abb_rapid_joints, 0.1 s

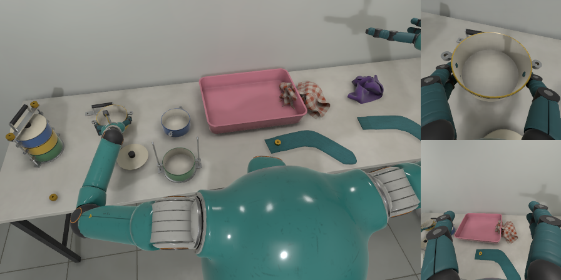R joints 26 83 50 125 -93 84 -57, 386 -375 572, 93 22 -29, 20 -98 -9, 126, tips 0 -75 146, 12 74 147, -12 74 147. L joints 24 56 -16 87 25 -41 132, 607 492 74, 81 17 -56, 22 -97 2, 115, tips 0 67 146, 12 -66 147, -12 -64 147. Torso joints 481. Base. Camera -203 204 987, 58 -9 -81, -15 -99 0
T_ROB_R: MoveAbsJ [26.2,82.6,49.6,124.7,-92.8,83.8,-56.8], vmax, fine, tool0;
T_ROB_R: g_MoveTo 126.1;
T_ROB_R: Set_thumb [0.0,-74.9,145.6];
T_ROB_R: Set_index [11.5,73.6,146.7];
T_ROB_R: Set_middle [-11.5,73.6,146.7];
T_ROB_L: MoveAbsJ [24.1,55.8,-15.7,86.9,25.0,-41.2,131.9], vmax, fine, tool0;
T_ROB_L: g_MoveTo 114.6;
T_ROB_L: Set_thumb [0.0,67.0,146.2];
T_ROB_L: Set_index [11.5,-65.8,147.1];
T_ROB_L: Set_middle [-11.5,-63.8,146.9];
Set_torso [480.8];
Set_base [0.0,0.0,0.0];

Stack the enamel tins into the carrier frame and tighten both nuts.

T_ROB_R: MoveAbsJ [26.1,82.3,50.0,124.7,-92.8,84.1,-57.1], vmax, fine, tool0;
T_ROB_L: MoveAbsJ [24.0,55.9,-15.5,87.3,24.8,-41.5,132.1], vmax, fine, tool0;
T_ROB_L: g_MoveTo 100.0;
T_ROB_L: Set_thumb [0.0,42.2,149.4];
T_ROB_L: Set_index [11.5,-46.4,150.2];
T_ROB_L: Set_middle [-11.5,-45.7,149.7];
Set_base [-1.2,-2.4,0.3];
